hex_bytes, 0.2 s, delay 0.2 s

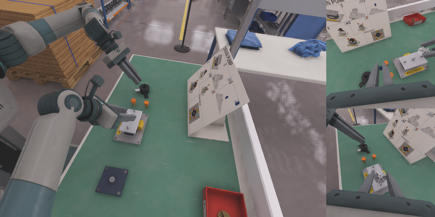R -102 460 364, 43 73 53, 77 0 -64, 44. L -84 449 563, 63 74 -23, -34 0 -94, 13. Base. Camera 590, 6 75 66, 100 -8 0

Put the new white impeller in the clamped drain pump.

7AE7F98548068037F6B06800800800800800800FFF800800800
